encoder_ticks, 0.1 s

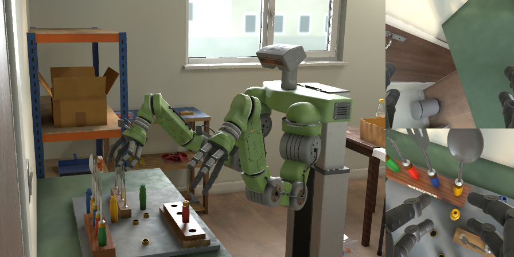R joints -16 35 69 32 46 -120 126, 696 8 240, 57 26 -78, 41 -91 0, 43, tips 18 -29 147, 18 29 147, -18 29 146, -18 -30 146. L joints 33 23 74 66 117 158 141, 543 469 321, 66 33 -68, -29 -72 -63, 126, tips 18 74 147, 18 -74 147, -18 -74 147, -18 74 147. Torso joints 542. Base. Camera 922 1658 745, -28 -93 -22, -96 29 1
1860,2447,2828,2414,2569,684,3477,43,18,-29,147,18,29,147,-18,29,146,-18,-30,146,2418,2312,2891,2803,3376,3840,3654,126,18,74,147,18,-74,147,-18,-74,147,-18,74,147,542,0,0,2048

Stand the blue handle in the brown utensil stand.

1899,2502,2742,2397,2522,738,3459,43,18,-30,147,18,29,147,-18,30,146,-18,-30,146,2418,2314,2893,2799,3375,3842,3653,126,18,74,147,18,-74,147,-18,-74,147,-18,74,147,541,0,0,2048
